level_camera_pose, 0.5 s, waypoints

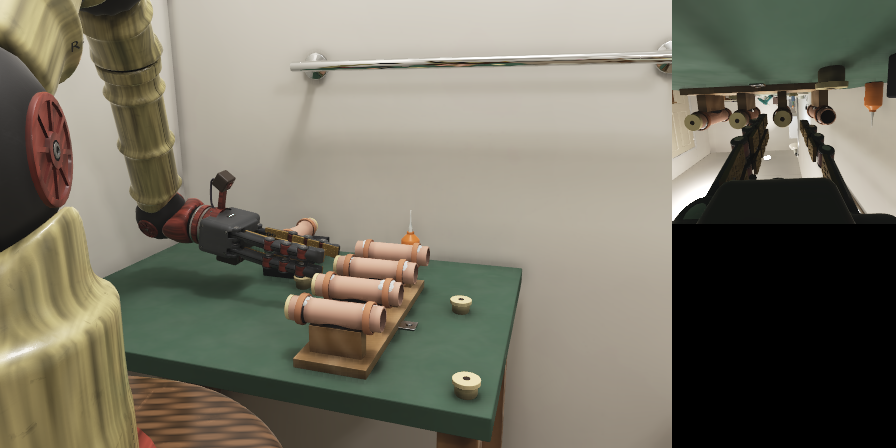R -32 261 807, 92 16 -36, 37 0 93, 52. Camera 336, -1 26 97, 100 2 0
R492565452592516464537500593052

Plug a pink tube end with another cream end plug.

R489557461566556451560499580052
